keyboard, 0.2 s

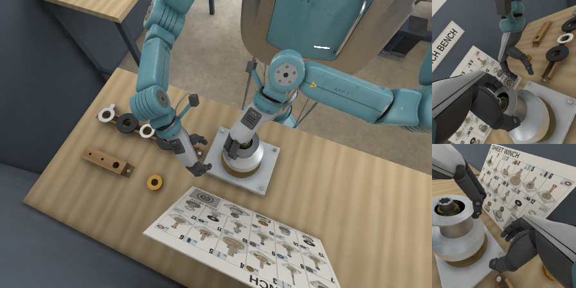R -54 602 201, 44 87 22, 10 20 -98, 55, tips 15 12 125, 22 82 126, 5 82 126. L 51 547 217, 5 100 -2, 68 -1 73, 61, tips 16 -8 124, 22 -86 125, 3 -82 125. Base. Camera 725, -3 93 36, 100 4 0

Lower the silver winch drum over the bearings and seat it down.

L> z2 thumb -1 2 0 index 0 -1 0 middle 0 -3 0
